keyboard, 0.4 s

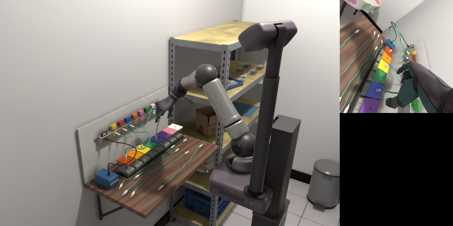R -40 752 1596, -25 93 26, -75 -1 -67, 52, tips 15 1 124, 15 92 125, 7 44 74, -10 41 66, -21 39 59. Base. Camera 1854, 0 41 91, 100 0 0

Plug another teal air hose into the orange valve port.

> d16 f1 s16 x7 thumb 0 6 -4 index 0 -9 -10
